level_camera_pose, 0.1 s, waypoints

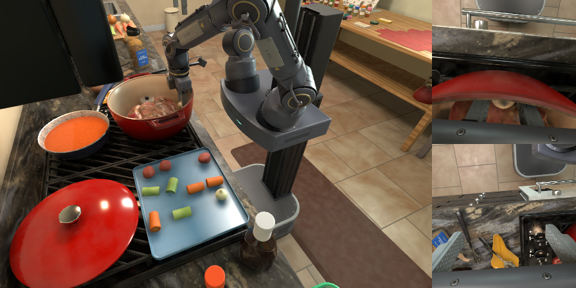R -149 273 1121, 0 100 0, 40 0 -92, 110. L -125 513 775, 0 100 0, 40 0 -92, 33. Base. Camera 575, 0 68 73, 100 0 0
R463568530500600500540500408110 L469628444500600500540500408033 B500500500

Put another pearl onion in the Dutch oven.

L469628444500600500539500408043
